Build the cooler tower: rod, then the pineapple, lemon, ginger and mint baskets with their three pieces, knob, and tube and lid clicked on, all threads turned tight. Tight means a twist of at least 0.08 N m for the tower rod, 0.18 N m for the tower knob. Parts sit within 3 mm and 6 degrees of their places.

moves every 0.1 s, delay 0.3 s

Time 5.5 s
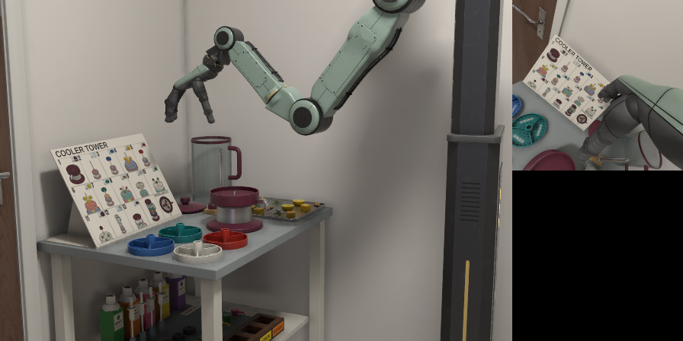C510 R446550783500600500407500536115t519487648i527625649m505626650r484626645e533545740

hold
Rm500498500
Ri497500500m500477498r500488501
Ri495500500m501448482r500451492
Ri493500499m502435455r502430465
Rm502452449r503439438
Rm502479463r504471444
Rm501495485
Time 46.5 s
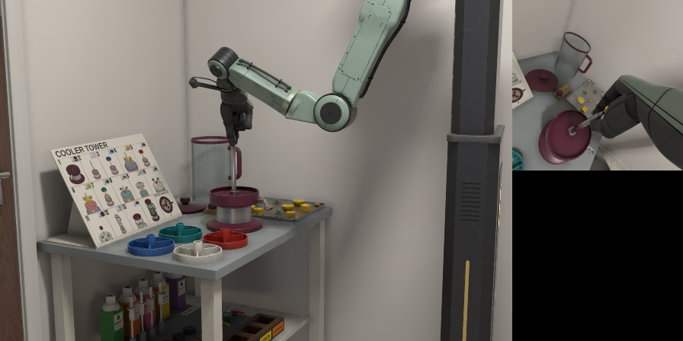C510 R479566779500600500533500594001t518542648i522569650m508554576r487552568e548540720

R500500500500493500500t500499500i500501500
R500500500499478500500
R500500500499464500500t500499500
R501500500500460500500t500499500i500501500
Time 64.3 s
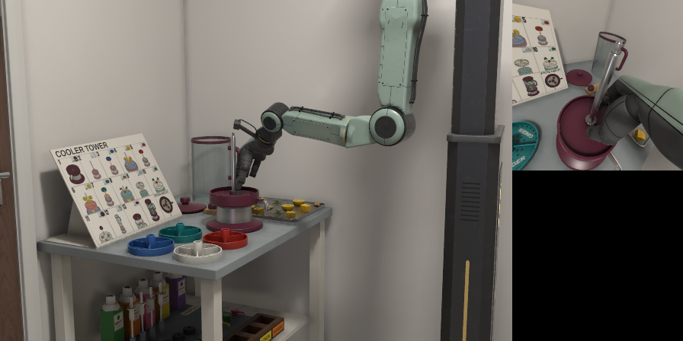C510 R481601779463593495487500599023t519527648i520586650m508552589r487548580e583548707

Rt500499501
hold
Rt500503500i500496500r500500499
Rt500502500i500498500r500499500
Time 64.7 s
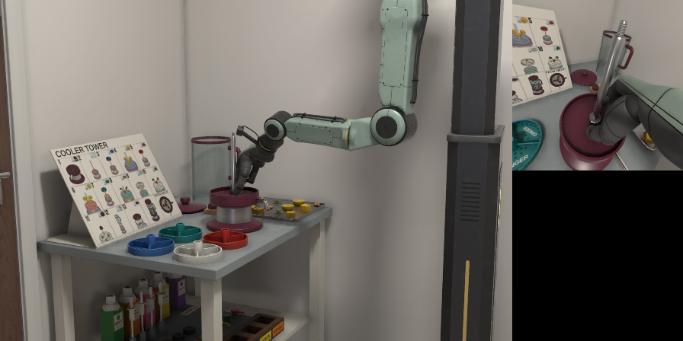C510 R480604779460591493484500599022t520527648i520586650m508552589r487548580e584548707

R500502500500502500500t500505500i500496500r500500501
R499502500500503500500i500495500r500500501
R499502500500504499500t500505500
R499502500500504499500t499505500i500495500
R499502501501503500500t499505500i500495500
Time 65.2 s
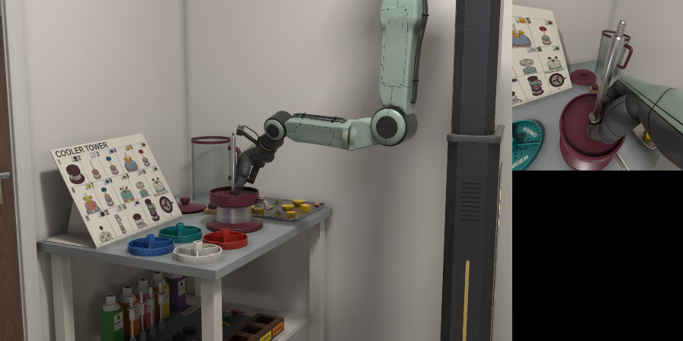C510 R480603779459591494486501599019t520529649i520583650m508552589r487548580e584548707

R500502500501503500500t499505500i500499500
R500502500500504499500t499505500i500501500
R499502500500507499500t499506500
R499503499500514500500t499502499i500498499
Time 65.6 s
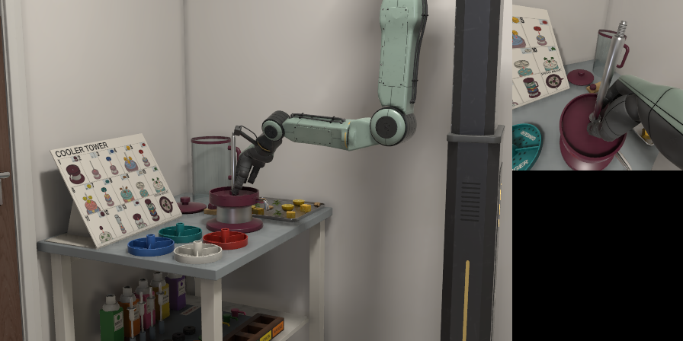C510 R480603779459591496491500600013t520533649i520579650m508552589r487548580e583548707

R499503498500521500500t500508497i501491498m500500499r500500498
R499503498501523499500t502515495i503484496m500500496r500500496
R498503499501523499500t503522493i504477493
R498503499500524499500m500500496r500500496
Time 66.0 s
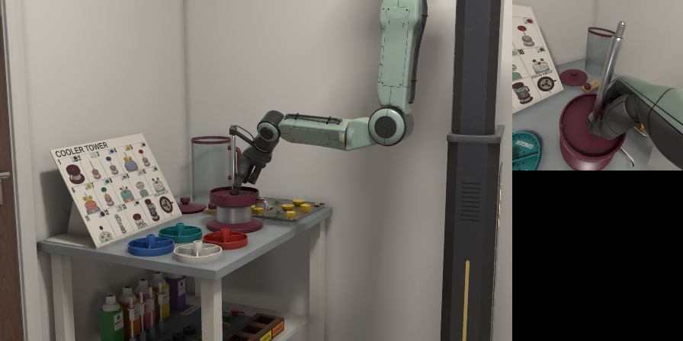C510 R480603779459591502507501600010t519536649i520579650m508552589r487548580e582548708

R498503499500524499500i502479493m500500496r500500497
R497503499500524499500t507520494m500500496r500500497
R497504499500524499500m500500496r500500497
R497504500500524499500
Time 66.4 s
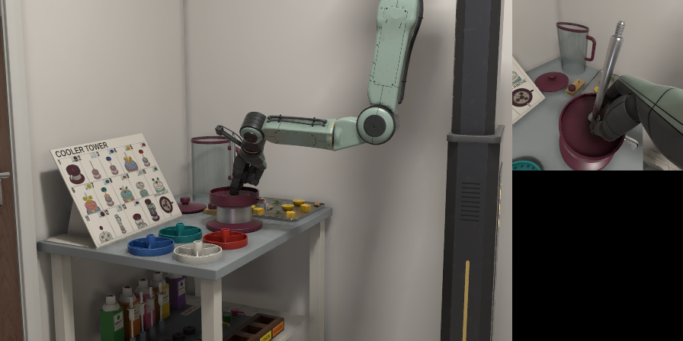C510 R480603778462591517542501591007t516538648i522577650m508552585r487548575e574548710

R497504500500520499500t510520494m500500496r500501497
R498504501500511499500
Rm500501497r500501497
hold
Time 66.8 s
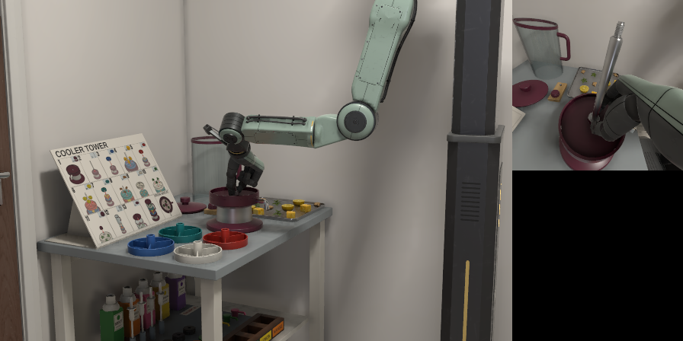C510 R479603778470591528570501571007t514538647i521576650m508552580r487548572e561545713

Rt512520495i503481494m500501498r500501498
R499501501500500500500
hold
Rt512520494r500502499
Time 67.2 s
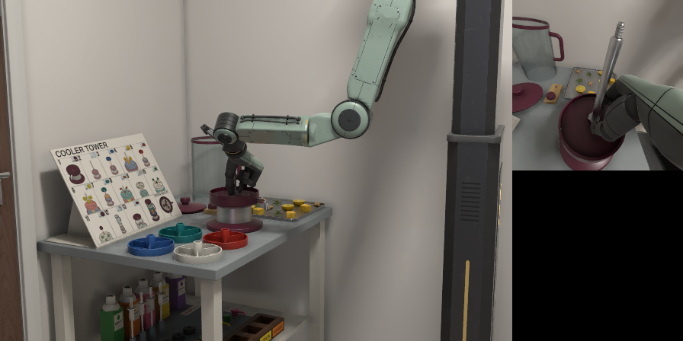C510 R479603778472591530574500568007t514538647i521576650m508553577r487550569e558544714

R499501501
R500500500500500500500t513521494
hold
R499501501
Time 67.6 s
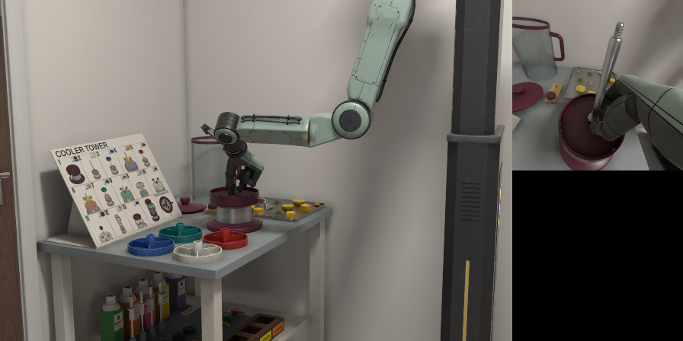C510 R480603778472591529573501568008t515538648i522576650m508554576r487551568e558544714

hold
Rt510517495i501485495
Rt504506499i500494499
Rt500499500i500501500
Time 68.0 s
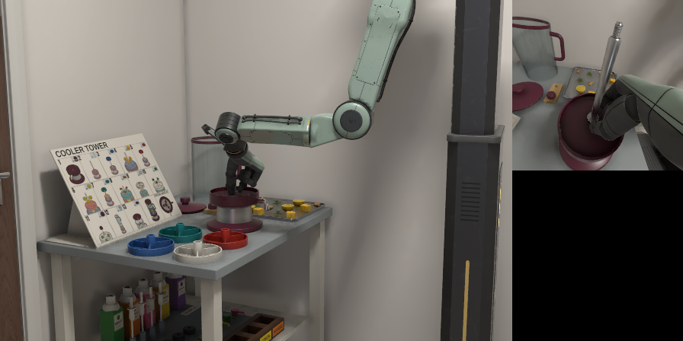C510 R480603778472591529573501569008t516538648i522576650m508554576r487552567e559545714

hold
Rt500499500
Ri500501500
Rt501497500i500502500
Rt502491500i499507500m500499503r500499503
Rt504489500i499508500m500499507r500498506
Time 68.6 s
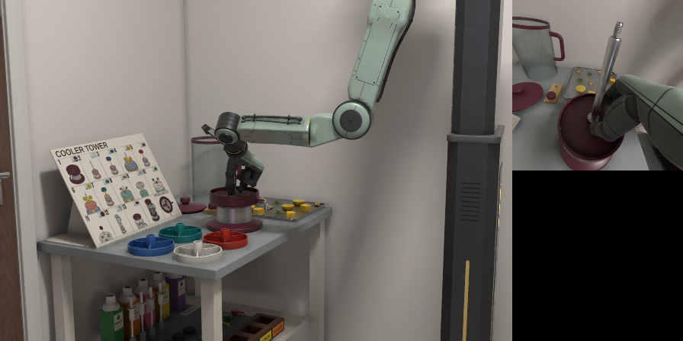C510 R480603778472591529573501568011t515536648i521578650m508554576r487552567e559545714

Rt505490500i499505500m500501508r500499506
Ri499500500m500500507r500499507
Rt501500500i499499500m500500507r500499506
R501499499t499503501m500500503r500498505
R504494495500502499500m500500503
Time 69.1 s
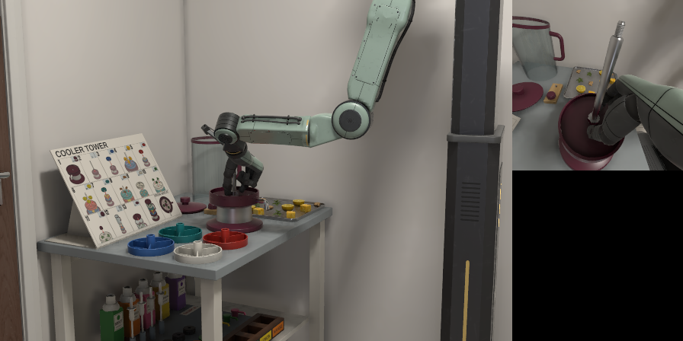C510 R480603778472591529573501568024t519526648i520586650m508553582r487550572e558544714

R508489490m500500502r500499502
R505488485500499500500t500501500
R500489480500496500500
R487492472500492500500
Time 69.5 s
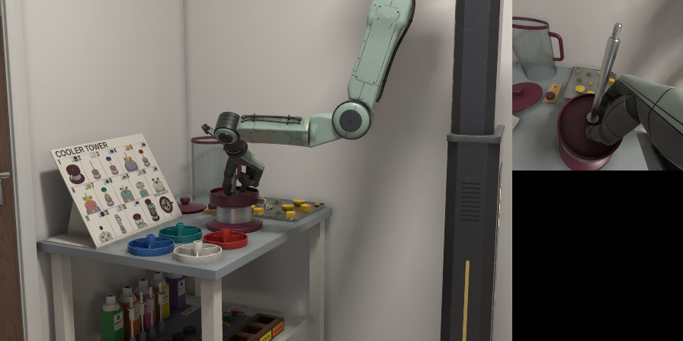C510 R480602777473591530574500567023t520527649i520585650m508553587r487549579e559545713

R474495465500488500500
R467498462500484500500
R465500463500482501500
R465501465500482501500
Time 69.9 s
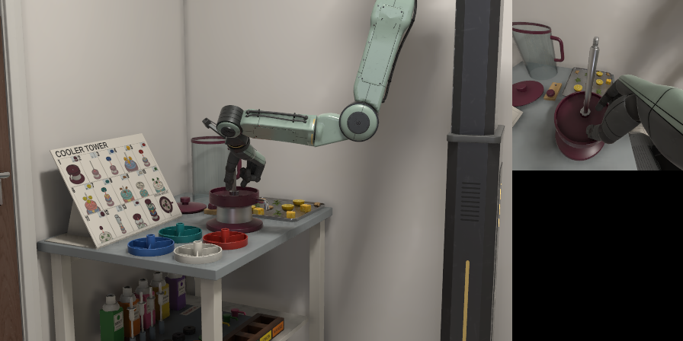C510 R480597768471591528570500572022t520528649i520585650m508552589r487548580e562546711

R465502468500481501500
R465507471499481500500
R464511472499481500500
R463513471500481501500
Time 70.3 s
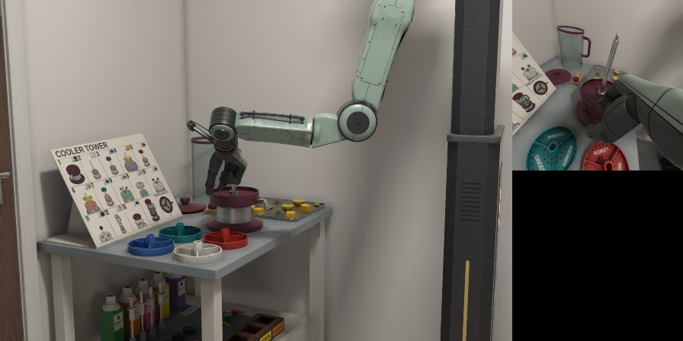C510 R464597750464591521549500587022t520528649i520585650m508552589r487548580e559545707

R463515470500481501500
R463516469499482501500
R464517469499483501500
R469517473499486501500
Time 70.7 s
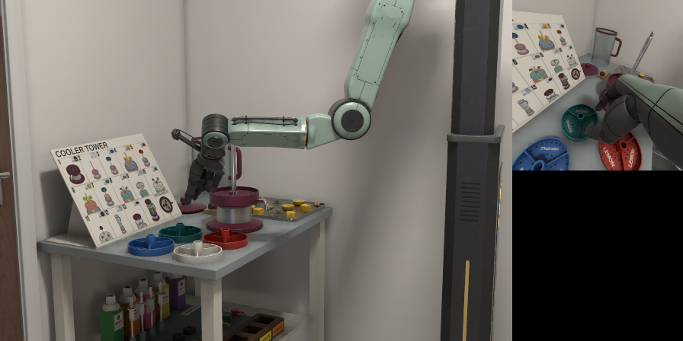C510 R448601737460591510522499598022t520528649i520585650m508552589r487548580e554543705

R476515479499490501500
R487509489500495501500
R496504497
hold
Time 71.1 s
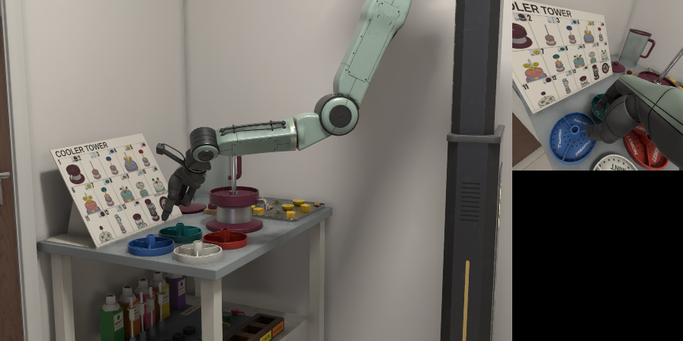C510 R433609722459591499497500600022t520528649i520585650m508552589r487548580e545540702

hold
hold
hold
R493511500
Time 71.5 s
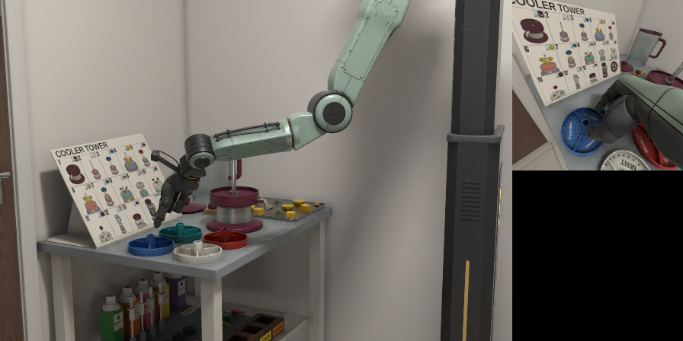C510 R429611719458591497493500600022t520528649i520585650m508552589r487548580e542539701

R487521500
R487524500
R492524500
R498517500
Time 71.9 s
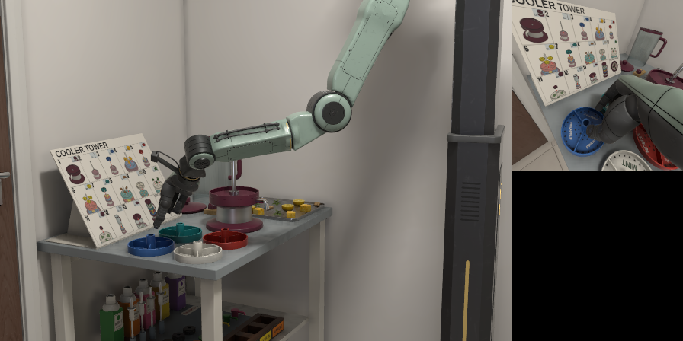C510 R428613719458591497493500600022t520528649i520585650m508552589r487548580e540538701

hold
hold
hold
Rt500501500i500499500
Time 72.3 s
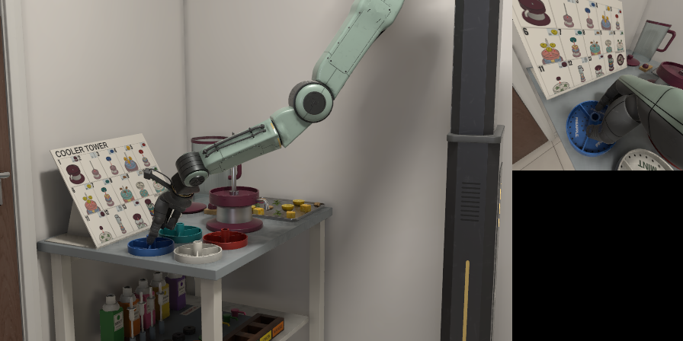C510 R424623719458591497493500600022t520528649i520585650m508552589r487548580e530532699

Rt500505500i501496500
Ri501495500
R500500499t500505500i501495500
Rt500505500i500495500
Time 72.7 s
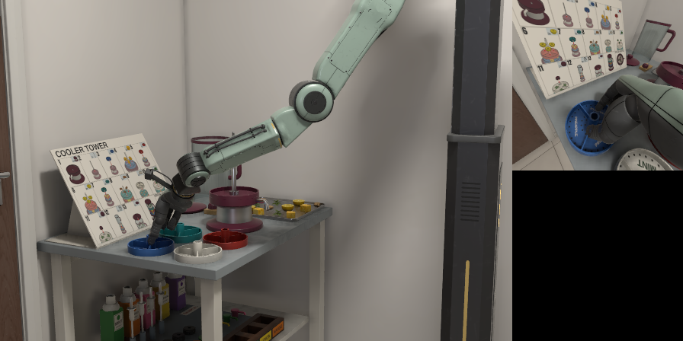C510 R425623719458591497493500600022t520528649i520585650m508552589r487548580e530532699

R500500500t500505500i500495500
Rt500505500i500495500
Rt500505500i501495500
Rt500501500i500499500
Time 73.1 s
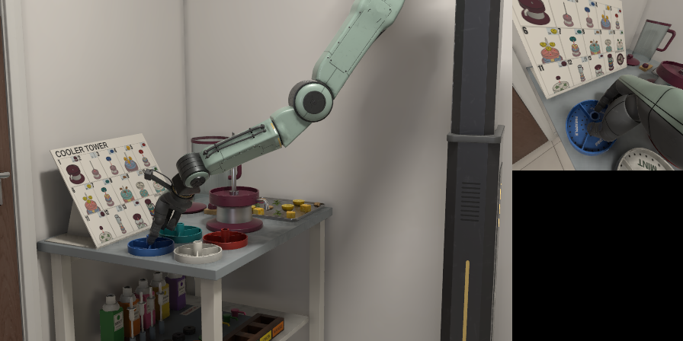C510 R425623719458591497493500600013t520534649i521580650m508553589r487548580e529532699

Rt500504499i500496499r500500499
R500500500t500508497i501492497m500500496r500500496
R500492500
R500482500t500509498i501491498r500500496
R503476503500499500500t501509498m500500496r500500497
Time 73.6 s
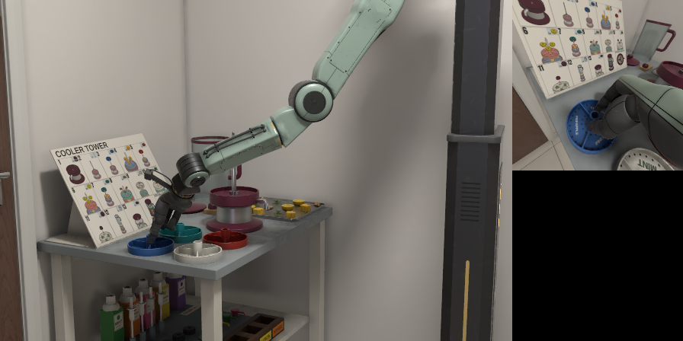C510 R425623719458591497493500600008t520537649i521576650m508553589r487548580e530532699

R507474508500498500500r500500497
R512474512500497500500m500500496r500500497
R514473515500496500500m500500496r500501497
R516473517500495500500
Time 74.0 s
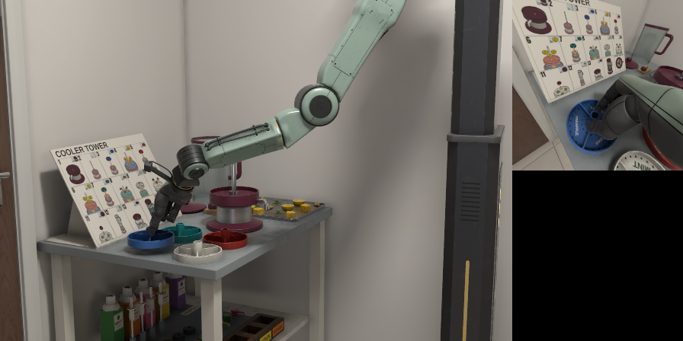C510 R425617719458591497492500600007t519538649i521575650m508553585r487548575e535535700

R518470519500495500500m500500496r500501497
R520468521500494501500
R521465523500493501500
R522463524500493500500m500501498r500501498
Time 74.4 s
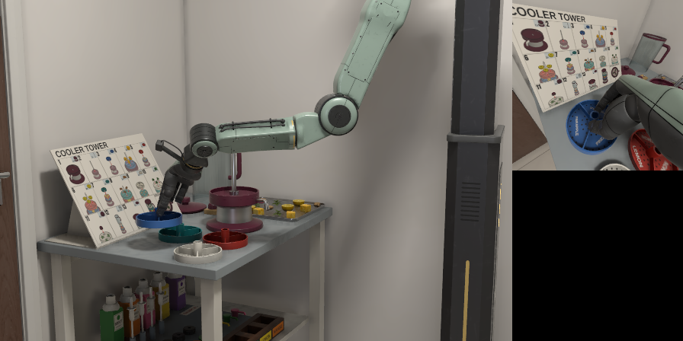C510 R431604726459591494486500599007t519538649i521575650m508553580r487549571e548541704

R522463524500492500500
R522463524500492500500
R523462524500492500500r500501499
R523462524500492500500
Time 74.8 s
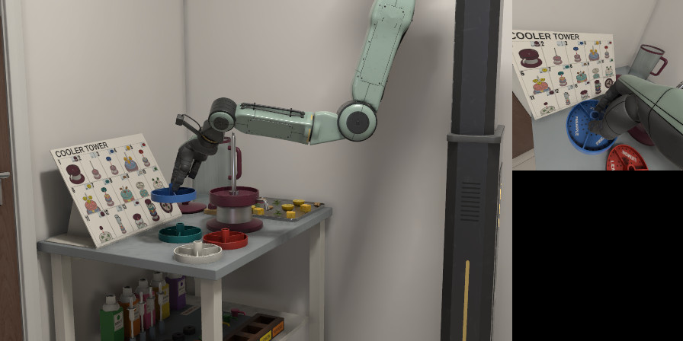C510 R440589735459591490476500597007t519538649i521575650m509553577r487550569e561545708

R523463525501492500500
R522463524501492500500
R523464524500492500500
R523464526500492499500
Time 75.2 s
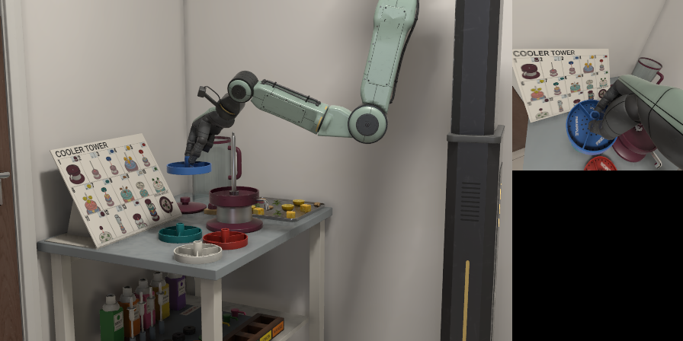C510 R451572746460590484464501593007t519538649i521575650m509554576r487551567e568547710

R524467529500493499500
R526472531500493500500
R528480535500494500500
R529488538500495500500
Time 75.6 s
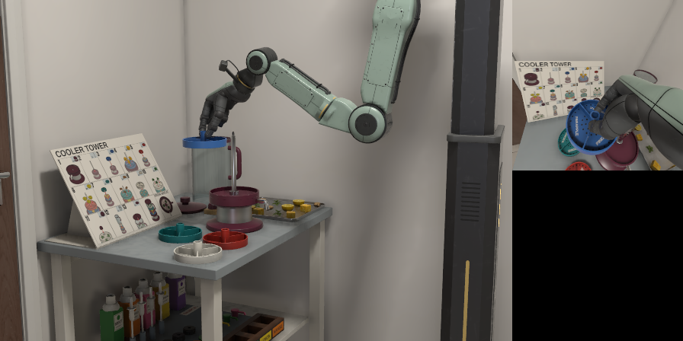C510 R461555757463591480452500588007t519538649i521575650m509554576r487551567e569547713

R525498533500496500500
R519505526
R511507515500500499500
R504504505
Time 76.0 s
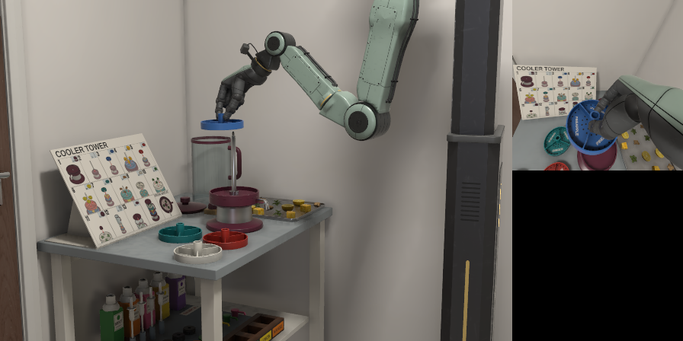C510 R473546773464590476444500583007t519538649i521575650m509554576r487551567e569546720

hold
hold
R500500500
hold
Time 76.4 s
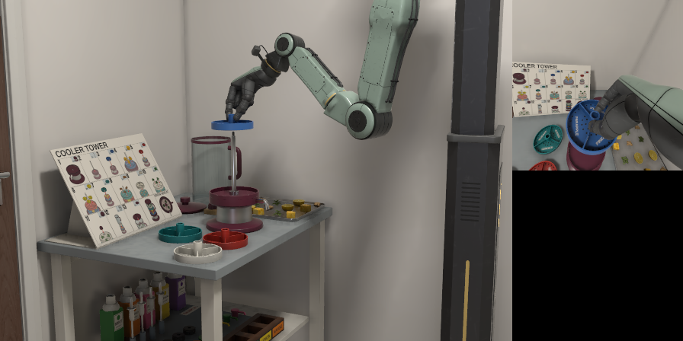C510 R479548780465590475443500582007t519538649i521575650m509554576r487551567e570546722

hold
R500500499
R501501498t502508498
R502502499
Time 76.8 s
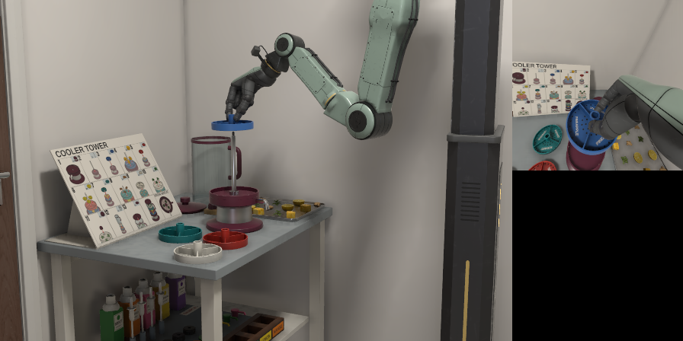C510 R479548780465591476443500582007t519538649i521575650m509554576r487551567e570546721

R501503500
R500504500
R500504500
R500505500
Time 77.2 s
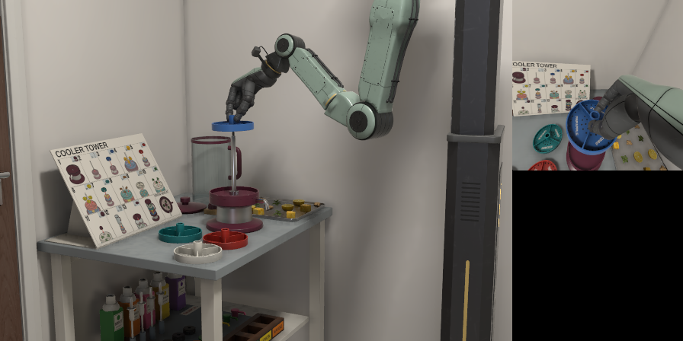C510 R479549780465591476443500582007t520538649i521575650m509554576r487551567e571546721

R500505500
R500505500
R500505500
R500505500
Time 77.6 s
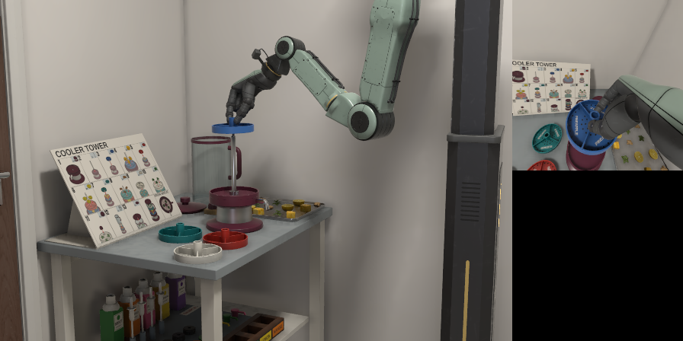C510 R479551780465591476443500582007t520538649i521575650m509554576r487551567e571546720

R501505499
R501505499
R500504500
R500503500
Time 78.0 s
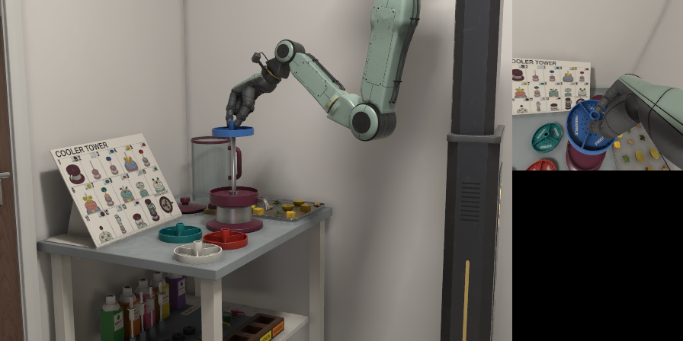C510 R479553780465591476443500582007t520538649i521575650m509554576r487551567e572547719

hold
R500500500
hold
R500500500
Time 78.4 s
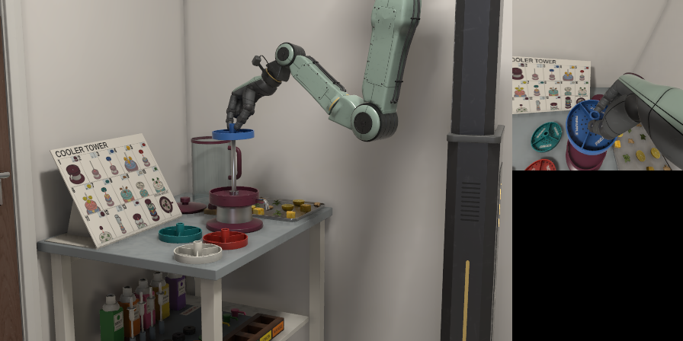C510 R480555780465591476443500582007t520538649i521575650m509554576r487551567e573547718

R500510500
R500525500500501500500
R500537500
R500544500500501500500
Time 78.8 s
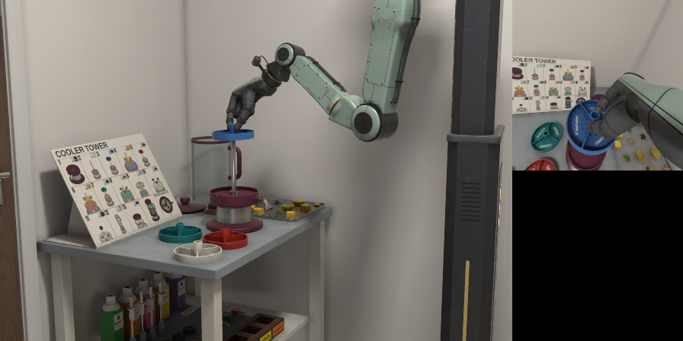C510 R479555780465591476443500582007t520538649i521575650m509554576r487551567e573547718

R500546500
R500547499500501501500
R500545499
R500540500501502500500
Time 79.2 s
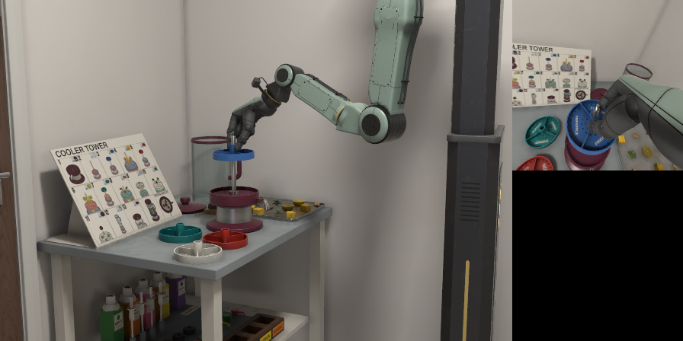C510 R479573780466591476444501583007t520538649i521575650m509554576r487551567e577548714

R500529500
R500518499
R500509500
hold
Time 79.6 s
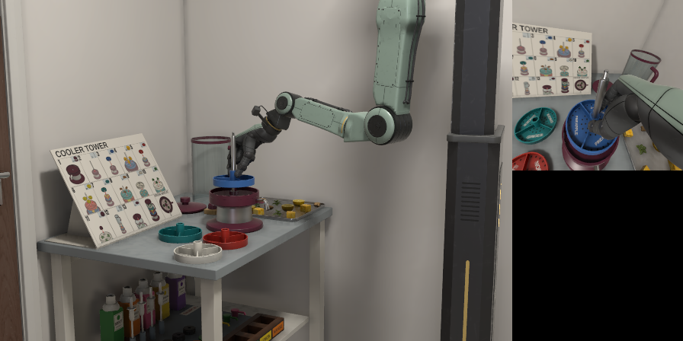C510 R479592780465591476445501584007t520538649i521575650m509554576r487551567e581548711

R500500500
hold
Rt500507498i501493498
Rt500503499i500497499
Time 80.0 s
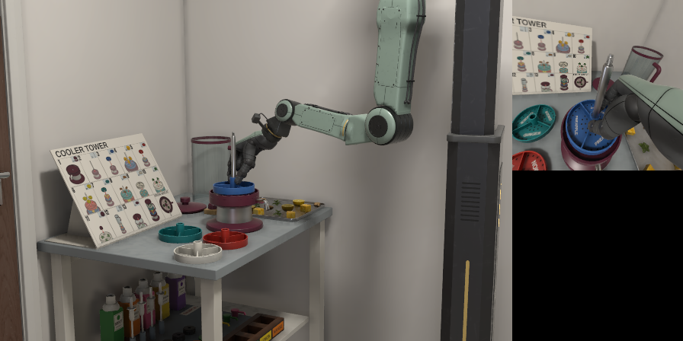C510 R479595780465591477445500584007t520538649i521575650m509554576r487551567e581548710

Rt500499500i500501500
hold
Ri500501500
Rt501499500i500501500
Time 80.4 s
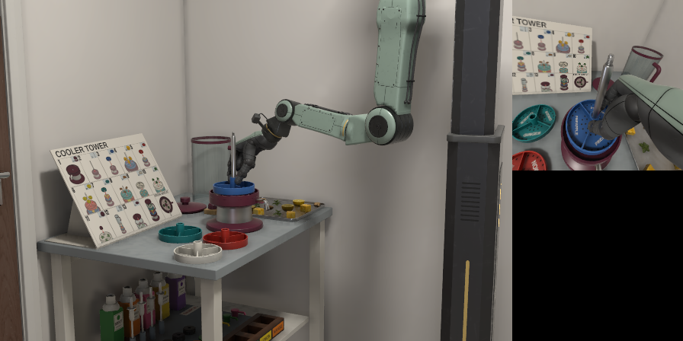C510 R479595780465591477445500584009t520537649i521575650m509554576r487551567e581548710

Rt501498500i500502500
Rt500494500i499505500m500500502r500499502
Rr500498506
Rm500498509r500497508
Rt499499500m499499509r500498508
Rm500500504r500499506
Rm500500503r500500504
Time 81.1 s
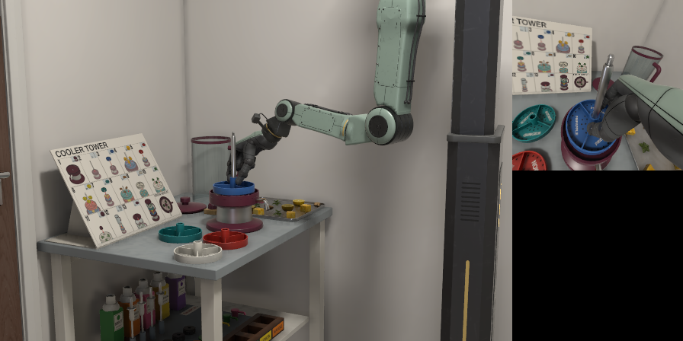C510 R479595780465591477445500584017t520531649i520581650m509554577r487550569e581548710

R506496504m500500503r500500503
R514490509m500500503
R520489511500502499500m500500503
R524492511501506498500m500500503
